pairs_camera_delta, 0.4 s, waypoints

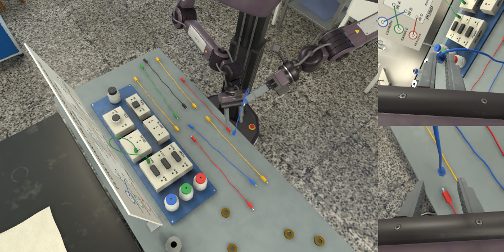R 186 -23 1128, 11 89 44, -98 17 -12, 46. L 194 -90 868, -81 53 25, 21 -14 97, 12. Base. Camera 1046, 1 -52 -85

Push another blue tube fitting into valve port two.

R: position x=+2 y=+39 z=+18 rotation rx=+0.0 ry=+0.0 rz=+0.2 | L: position x=+0 y=+0 z=+0 grip=-12 | base forward=+0 left=+0 turn_left=+0.0
